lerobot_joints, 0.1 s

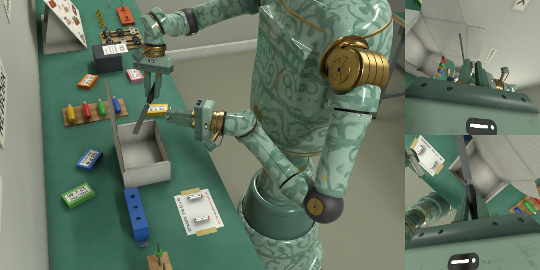R joints 52 36 -47 114 107 -124 -136, 439 -142 242, 14 24 -96, 86 -52 0, 18. L joints 20 29 -64 125 -29 -51 -15, 414 -4 255, 85 -52 -5, 0 -10 100, 13. Torso joints 430. Base. Camera 616 898 984, -24 -72 -65, -96 29 3
{"right_j1.pos": 51.9, "right_j2.pos": 35.9, "right_j3.pos": -46.7, "right_j4.pos": 114.4, "right_j5.pos": 107.1, "right_j6.pos": -123.9, "right_j7.pos": -135.9, "right_grip.pos": 17, "left_j1.pos": 20.0, "left_j2.pos": 29.4, "left_j3.pos": -64.3, "left_j4.pos": 125.5, "left_j5.pos": -28.8, "left_j6.pos": -51.3, "left_j7.pos": -14.9, "left_grip.pos": 12, "t1.pos": 430.0, "forward.pos": 0.0, "left.pos": 0.0, "turn_left.pos": 0.0}

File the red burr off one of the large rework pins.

{"right_j1.pos": 50.9, "right_j2.pos": 36.1, "right_j3.pos": -45.6, "right_j4.pos": 114.8, "right_j5.pos": 106.3, "right_j6.pos": -123.0, "right_j7.pos": -137.0, "right_grip.pos": 0, "left_j1.pos": 21.2, "left_j2.pos": 28.3, "left_j3.pos": -65.3, "left_j4.pos": 124.4, "left_j5.pos": -30.0, "left_j6.pos": -52.4, "left_j7.pos": -17.1, "left_grip.pos": 0, "t1.pos": 430.0, "forward.pos": 0.0, "left.pos": 0.0, "turn_left.pos": 0.0}
